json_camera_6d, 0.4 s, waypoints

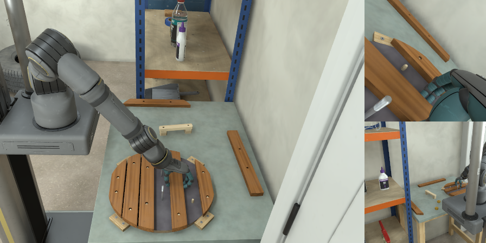R -16 195 986, -7 81 59, 100 2 9, 40, tips 13 11 105, 18 63 105, 3 64 105. Base. Camera 759, 7 -81 -58
{"arm": {"position": [-0.016, 0.195, 0.986], "rotation": [-0.067, -0.589, 0.805, 0.995, 0.017, 0.095], "gripper": 0.040, "thumb": [0.013, 0.011, 0.105], "index": [0.018, 0.063, 0.105], "middle": [0.003, 0.064, 0.105]}, "base": [0.000, 0.000, 0.000]}

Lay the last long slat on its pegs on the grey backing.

{"arm": {"position": [-0.008, 0.175, 0.986], "rotation": [-0.119, -0.589, 0.799, 0.991, -0.014, 0.137], "gripper": 0.054, "thumb": [0.013, 0.002, 0.104], "index": [0.018, 0.074, 0.105], "middle": [0.003, 0.074, 0.105]}, "base": [0.000, 0.000, 0.000]}
